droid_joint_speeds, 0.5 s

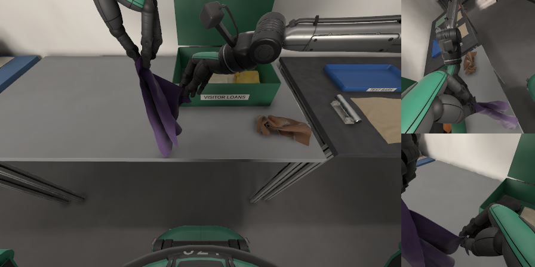R joints 115 44 -106 115 85 -33 69, 473 41 212, -21 55 -81, 94 35 0, 0, tips 15 42 125, 23 52 126, 4 50 125, -13 47 122, -28 49 109. L joints 105 55 -67 110 118 -82 -20, 410 105 333, -2 2 -100, -15 99 3, 0, tips 15 -42 125, 21 -52 126, 4 -49 126, -13 -47 122, -28 -49 110. Torso joints 233. Base. Head 0 46. Camera 138 0 475, 59 0 -81, 0 -100 0

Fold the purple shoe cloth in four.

[0.21, 0.03, -0.01, 0.15, -0.16, -0.33, 0.22, 1.00, 0.000, 0.000, 0.000, 0.000, 0.000, 0.000, 0.000, 0.000, 0.000, 0.000, 0.000, 0.000, 0.000, 0.000, 0.000, 0.02, 0.25, -0.03, 0.29, -0.29, 0.17, 0.66, 1.00, 0.000, 0.000, 0.000, 0.000, 0.000, 0.000, 0.000, 0.000, 0.000, 0.000, 0.000, 0.000, 0.000, 0.000, 0.000, 0.000, 0.000, 0.000, 0.000, 0.00, 0.00]
